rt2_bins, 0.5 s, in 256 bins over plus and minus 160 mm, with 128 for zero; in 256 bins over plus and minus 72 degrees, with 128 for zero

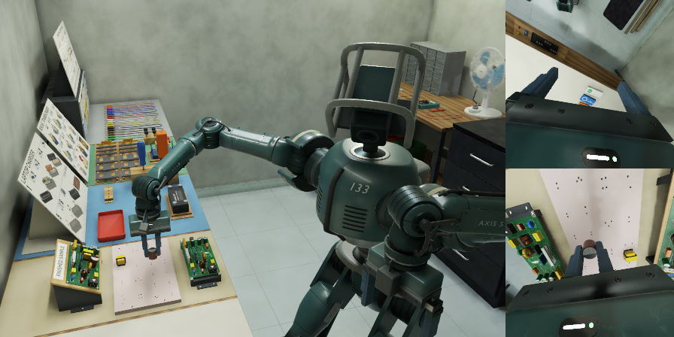R 499 -359 79, 1 1 -100, 96 -29 1, 24. L 350 366 317, 0 0 -100, 0 100 0, 110. Base. Camera 869 710 865, -51 -75 -43, -83 56 0

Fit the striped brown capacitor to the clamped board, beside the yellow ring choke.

0 39 139 133 128 128 128 220 128 128 128 128 128 128 0 128 128 128
